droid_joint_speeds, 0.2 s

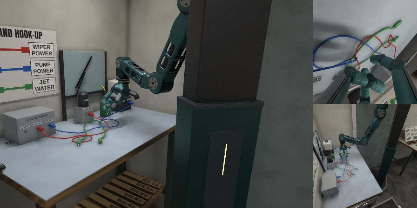R joints -26 20 91 -2 -110 -93, 405 257 86, -29 54 -79, -39 69 62, 32, tips 0 30 106, 19 11 152, -19 11 153. Torso joints 726. Base. Camera -666 398 391, 91 -33 -24, -33 -94 5

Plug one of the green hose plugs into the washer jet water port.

[-0.56, 0.04, -0.12, -0.01, 0.10, -0.50, 0.78, 0.000, 0.000, 0.000, 0.000, 0.000, 0.000, 0.000, 0.000, 0.000, 0.000, 0.000, 0.000, 0.00]
